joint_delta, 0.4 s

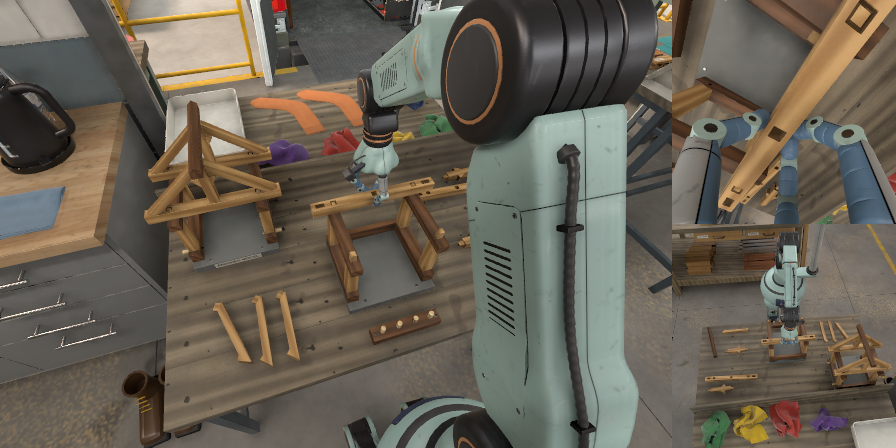R joints 5 27 93 0 57 -5, 497 -45 984, -8 -1 -100, 100 1 -8, 17, tips 0 -23 147, 8 11 142, -7 11 142. Torso joints 283. Base. Head -17 53. Camera 43 188 1526, 58 -18 -80, -30 -96 0

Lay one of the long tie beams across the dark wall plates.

R500501500500498500502t500498500i502501500m498501500 B500500500 E500500
